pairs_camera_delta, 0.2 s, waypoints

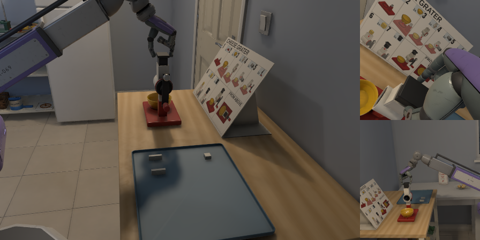R -56 -232 982, -5 88 48, 98 -5 19, 26, tips 14 13 122, 15 74 123, 7 33 70, -8 28 65, -17 31 57. Base. Camera 509, 3 -89 -46

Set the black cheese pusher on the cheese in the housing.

position x=+0 y=+0 z=+0 grip=+5 thumb thumb_x=+1 thumb_y=+0 thumb_z=+0 index index_x=+0 index_y=+7 index_z=+0 middle middle_x=+0 middle_y=+1 middle_z=+8 ring ring_x=-1 ring_y=+1 ring_z=+9 little little_x=-1 little_y=+0 little_z=+7 | base forward=+0 left=+0 turn_left=+0.0
